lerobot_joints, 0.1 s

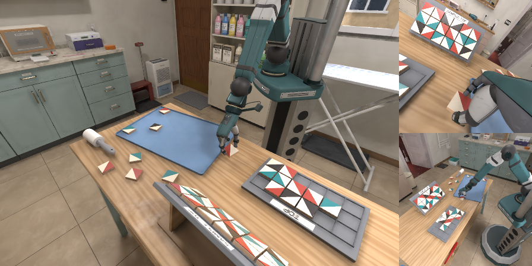R joints -47 37 112 -2 24, 415 428 66, -20 14 -97, 87 48 -11, 28, tips 15 17 124, 15 75 125, 6 45 63. Torso joints 630. Base. Camera 615 986 554, -12 -81 -58, -99 15 -1
{"j1.pos": -47.4, "j2.pos": 37.0, "j3.pos": 111.9, "j4.pos": -1.9, "j5.pos": 23.6, "grip.pos": 29, "thumb_x.pos": 15.1, "thumb_y.pos": 17.0, "thumb_z.pos": 124.4, "index_x.pos": 15.0, "index_y.pos": 74.8, "index_z.pos": 125.4, "middle_x.pos": 6.4, "middle_y.pos": 44.7, "middle_z.pos": 62.7, "t1.pos": 630.0, "forward.pos": 0.0, "left.pos": 0.0, "turn_left.pos": 0.0}

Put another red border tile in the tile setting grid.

{"j1.pos": -52.6, "j2.pos": 39.2, "j3.pos": 106.9, "j4.pos": 1.7, "j5.pos": 24.7, "grip.pos": 13, "thumb_x.pos": 16.1, "thumb_y.pos": 30.4, "thumb_z.pos": 122.4, "index_x.pos": 16.2, "index_y.pos": 61.8, "index_z.pos": 123.3, "middle_x.pos": 6.4, "middle_y.pos": 44.7, "middle_z.pos": 62.6, "t1.pos": 630.0, "forward.pos": -0.1, "left.pos": 0.0, "turn_left.pos": 0.0}
